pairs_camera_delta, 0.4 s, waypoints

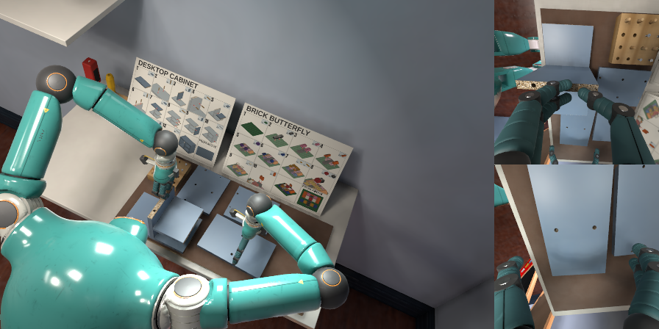R 2 251 1294, -14 57 81, 47 -68 56, 126, tips 0 -87 138, 12 86 139, -12 86 139. L -260 80 1260, -15 59 79, 40 -69 60, 8, tips 0 11 143, 12 -15 147, -12 -15 147. Base. Camera 1284, 13 -58 -80

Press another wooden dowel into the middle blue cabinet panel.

R: position x=+1 y=-2 z=+0 rotation rx=+0.1 ry=+0.0 rz=+0.0 grip=-1 thumb thumb_x=+0 thumb_y=+0 thumb_z=+0 index index_x=+0 index_y=+0 index_z=+0 middle middle_x=+0 middle_y=+0 middle_z=+0 | L: position x=-5 y=+14 z=+14 rotation rx=-1.2 ry=-0.7 rz=+0.5 grip=+22 thumb thumb_x=+0 thumb_y=+22 thumb_z=+8 index index_x=+0 index_y=+0 index_z=+0 middle middle_x=+0 middle_y=+0 middle_z=+0 | base forward=+0 left=+0 turn_left=+0.0
